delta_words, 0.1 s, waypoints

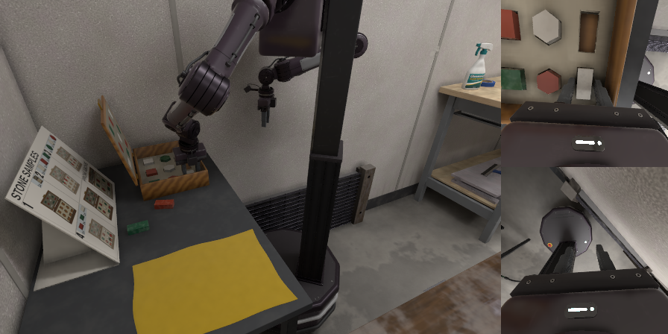R 63 476 1222, 0 100 0, 29 0 96, 44. L -231 559 915, -9 97 21, 91 0 41, 37. Base. Camera 1393, -1 50 86, 100 1 0

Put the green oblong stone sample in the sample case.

R right 1 tipaway 0 L left 10 up 50 near 20 tipaway 0 B500500500
